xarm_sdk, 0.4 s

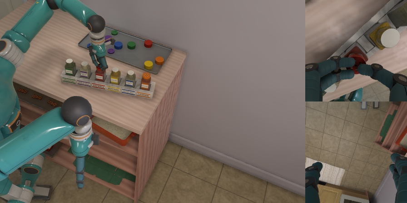R 508 -253 1150, 0 0 -100, 0 100 0, 126, tips 0 -75 146, 12 74 147, -12 74 147. L 447 318 991, 1 0 -100, 61 -79 1, 4, tips 0 11 127, 12 -10 128, -12 -10 128. Base. Camera 666 -685 1947, 3 65 -76, 100 5 8
right.set_servo_cartesian([508.3, -252.7, 1150.2, 179.9, 0.0, 180.0])
right.set_gripper_position(850)
right.move_thumb(0.0, -74.9, 145.6)
right.move_index(11.5, 73.6, 146.7)
right.move_middle(-11.5, 73.6, 146.7)
left.set_servo_cartesian([447.0, 318.0, 990.6, 179.4, -0.5, 37.4])
left.set_gripper_position(28)
left.move_thumb(0.0, 11.2, 127.0)
left.move_index(11.5, -10.0, 127.9)
left.move_middle(-11.5, -10.1, 127.8)
base.move(0.0, 0.0, 0.0)

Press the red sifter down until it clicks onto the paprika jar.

right.set_servo_cartesian([509.5, -252.0, 1150.1, 180.0, 0.0, 180.0])
left.set_servo_cartesian([447.0, 321.9, 985.8, 179.7, -0.1, 37.4])
left.set_gripper_position(292)
left.move_thumb(0.0, 34.9, 132.2)
left.move_index(11.5, -34.4, 134.2)
left.move_middle(-11.5, -34.5, 134.0)
base.move(0.0, -0.1, 0.0)
